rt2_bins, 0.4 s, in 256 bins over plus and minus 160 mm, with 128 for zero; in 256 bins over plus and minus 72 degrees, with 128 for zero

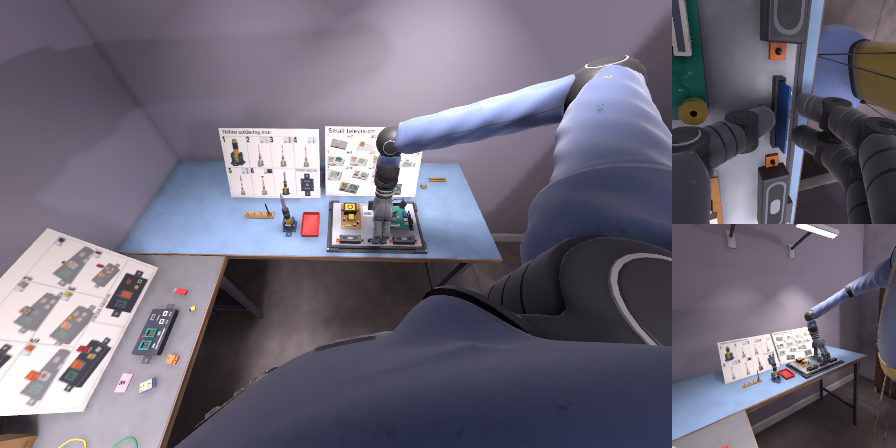R 493 -357 836, -34 16 -93, -86 36 37, 15, tips 0 -19 177, 15 18 178, -15 18 178. Base. Head -22 54. Camera 123 -36 1570, 54 -22 -81, -37 -93 0

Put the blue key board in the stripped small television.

0 124 129 128 128 128 128 230 128 128 128 128 128 128 128 128 128 128 128 128 128 128
